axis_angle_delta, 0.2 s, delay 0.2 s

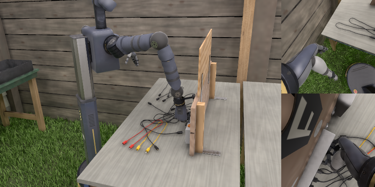R 374 -547 55, 68 33 -65, -48 -47 -74, 1, tips 15 36 105, 19 60 108, 6 45 63, -10 43 56, -22 42 51. L 389 331 193, -27 -34 -90, -95 -8 31, 96, tips 15 12 123, 21 -106 124, 4 -106 125, -13 -107 122, -28 -104 102. Base. Camera -478 -1726 828, 38 84 -38, 90 -43 -5

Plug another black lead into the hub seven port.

right position: 0.0 0.0 -0.1; rotation: -0.47 -0.83 0.28 0.5; gripper: 0.4; thumb: 0.0 -0.2 0.0; index: 0.0 0.2 0.0; middle: 0.0 -0.1 -0.1; ring: 0.0 0.0 0.0; little: 0.0 0.0 0.0
left position: 0.1 -0.1 0.0; rotation: 0.58 0.81 -0.03 0.1
base: 0.0 0.0 0.0
